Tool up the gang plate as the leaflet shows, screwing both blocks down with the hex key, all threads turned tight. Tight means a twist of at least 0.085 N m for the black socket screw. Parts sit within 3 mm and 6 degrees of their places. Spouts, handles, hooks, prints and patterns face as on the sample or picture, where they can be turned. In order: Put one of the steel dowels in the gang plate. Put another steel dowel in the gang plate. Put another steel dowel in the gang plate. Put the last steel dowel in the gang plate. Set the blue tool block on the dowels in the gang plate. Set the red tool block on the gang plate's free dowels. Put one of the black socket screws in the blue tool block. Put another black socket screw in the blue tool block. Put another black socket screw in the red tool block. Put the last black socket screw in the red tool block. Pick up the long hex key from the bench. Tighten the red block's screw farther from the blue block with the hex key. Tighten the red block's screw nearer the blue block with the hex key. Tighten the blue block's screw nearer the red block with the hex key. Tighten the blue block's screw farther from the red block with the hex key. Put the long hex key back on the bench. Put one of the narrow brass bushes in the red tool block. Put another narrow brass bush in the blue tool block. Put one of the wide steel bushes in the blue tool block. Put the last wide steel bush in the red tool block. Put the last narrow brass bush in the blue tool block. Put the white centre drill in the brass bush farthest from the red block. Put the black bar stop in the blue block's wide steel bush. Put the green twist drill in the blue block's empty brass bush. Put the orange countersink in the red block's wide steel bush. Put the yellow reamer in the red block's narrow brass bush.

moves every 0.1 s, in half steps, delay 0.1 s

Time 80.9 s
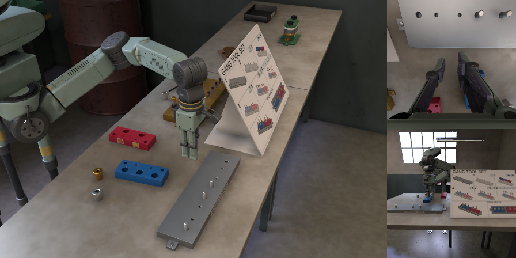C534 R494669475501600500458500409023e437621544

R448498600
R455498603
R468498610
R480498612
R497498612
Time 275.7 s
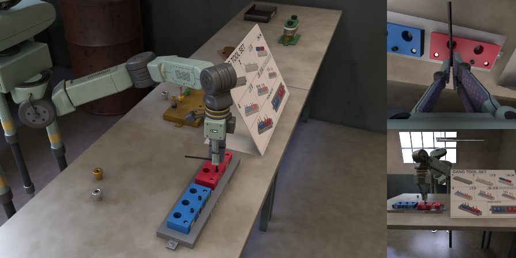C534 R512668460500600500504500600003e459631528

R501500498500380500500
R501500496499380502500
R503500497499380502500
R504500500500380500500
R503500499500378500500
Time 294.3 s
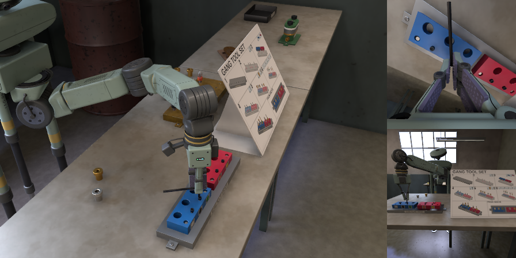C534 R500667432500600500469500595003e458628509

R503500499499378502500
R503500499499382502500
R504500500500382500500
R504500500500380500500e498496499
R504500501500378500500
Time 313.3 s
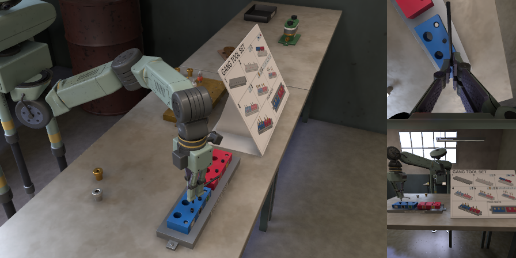C534 R496664424500600500570499428003e454619502

R498516493499478502500
hold
hold
R500500500
hold
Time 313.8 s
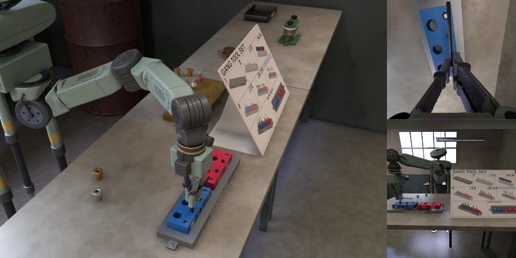C534 R496667422499600499584500445003e454619502

R501502498
R501504496
R501506498
R500508500
R500510500
R501510498
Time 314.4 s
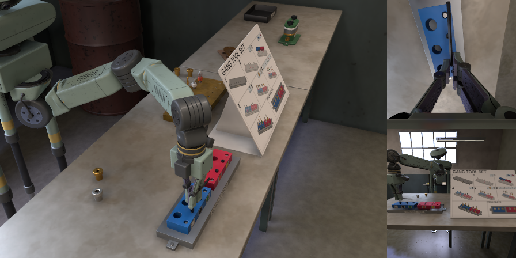C534 R496668422500600499584500445003e454620501

hold
hold
R503506499501548498500
R503506499501596498500
R503506499500620500500
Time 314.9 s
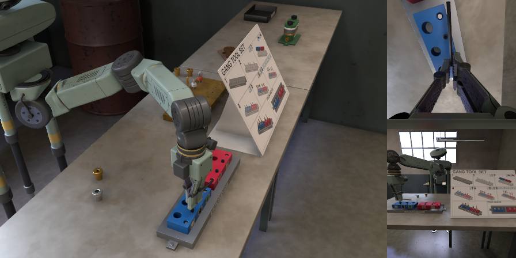C534 R496668422500600500569500428003e454620501

R503506497500620500500
R501506496500622500500
R501506496498620499500
R501506496498622499500
R500506496500618500500
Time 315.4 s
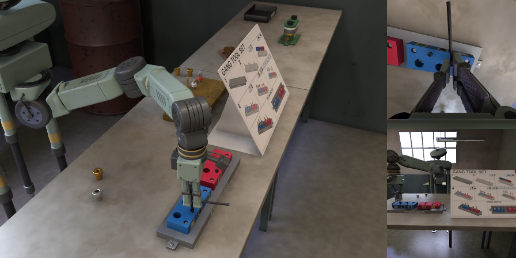C534 R496668422500600500469500405003e456624501

R500506496500622500500
R498506495500620500500
R498506495500618500500
R497506497500620500500
R497506497499622502500
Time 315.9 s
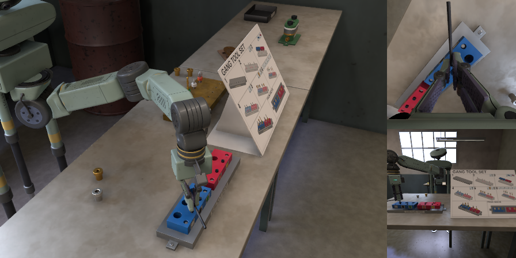C534 R496668421501600500400501494003e457628500

R496506499499620502500
R494506498499620502500
R494506498500622500500
R496506500500620500500
R496506500499622502500
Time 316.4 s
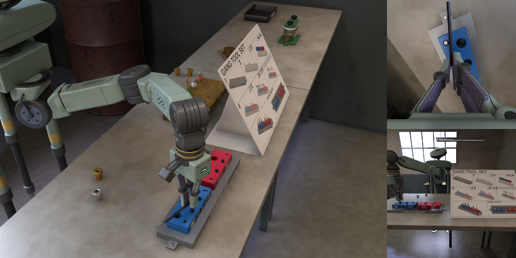C534 R495668421501600500439501579003e458630500

R497506501499620502500
R497506501499620502500
R497504503500622500500
R497502503502612501500
R497494501502570501500
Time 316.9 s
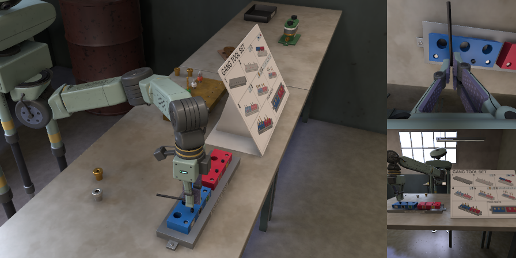C534 R495669422501600499542501591003e458632501

R497488501501512503500
R498488499499452502500
R497494497500406500500
R500500496500386500500
R501500496500384500500
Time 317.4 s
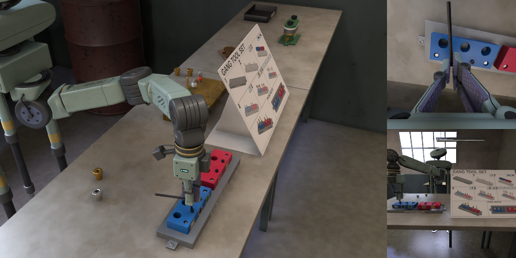C534 R495667421500600500515500599003e458631500

R501498498499382502500
R501500498499380502500
R503500499500380500500
R503500499500380500500
R503500499500382500500
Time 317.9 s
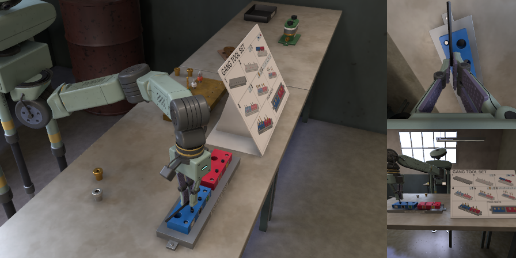C534 R495667421500600500420500559003e457629500

R504500500500382500500
R504500500500378500500
R502500501500382500500
R501498503499380502500
R503500503499380502500
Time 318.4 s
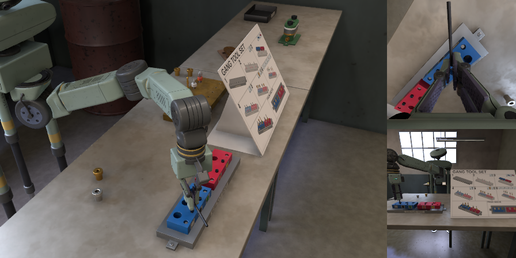C534 R496667421500600500410500456003e456626500

R503500503500382500500
R501500503500380500500
R499498502500380500500
R499500504500380500500
R499500504500382500500
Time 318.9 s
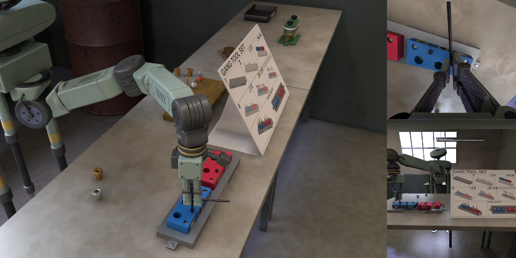C534 R496667421500600499508499400003e455622501

R499500504500378500500
R499500502499380502500
R499500504499382502500
R497502501499380502500
R496504500500388500500
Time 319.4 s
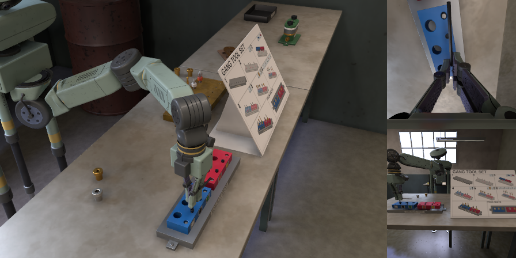C534 R496667422500600499587500451003e453619501

R498510499500428500500
R498512499500474500500
R500510500
hold
hold
R502506501502548501500
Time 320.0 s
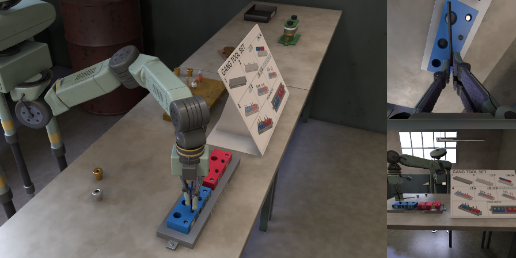C534 R495669422500600499600500493003e453617502

R502506501500598500500
R503506499500622500500
R503506499500624500500
R503506497500620500500
R503506497500622500500
